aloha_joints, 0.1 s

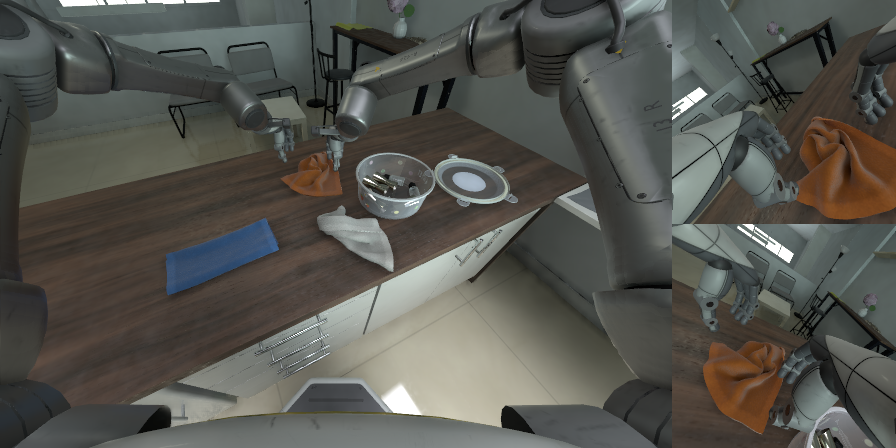R joints 111 33 -116 74 -93 34 -113, 748 10 977, 6 9 -99, 99 15 7, 43, tips 14 21 134, 25 80 135, 6 80 135, -11 80 131. L joints 104 49 -118 72 -85 27 -133, 795 163 977, 9 -9 -99, -99 10 -10, 42, tips 14 -22 134, 25 -80 135, 7 -80 135, -11 -80 131. Torso joints 683. Base. Head 0 49. Camera 135 1 1379, 66 0 -75, 0 -100 0
[1.823, 0.860, -2.054, 1.265, -1.488, 0.474, -2.326, 0.40, 0.014, -0.022, 0.134, 0.025, -0.080, 0.135, 0.007, -0.080, 0.135, -0.011, -0.080, 0.131, 1.933, 0.576, -2.025, 1.293, -1.619, 0.598, -1.970, 0.41, 0.014, 0.021, 0.134, 0.025, 0.080, 0.135, 0.006, 0.080, 0.135, -0.011, 0.080, 0.131, 0.683, 0.000, 0.000, 0.000, 0.001, 0.849]

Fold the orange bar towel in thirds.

[1.786, 0.836, -2.060, 1.241, -1.514, 0.444, -2.306, 0.41, 0.014, -0.021, 0.134, 0.025, -0.080, 0.135, 0.007, -0.080, 0.136, -0.011, -0.081, 0.131, 1.893, 0.549, -2.032, 1.259, -1.645, 0.576, -1.956, 0.41, 0.014, 0.021, 0.134, 0.025, 0.080, 0.136, 0.006, 0.080, 0.135, -0.011, 0.080, 0.131, 0.683, 0.000, 0.000, 0.000, 0.002, 0.849]
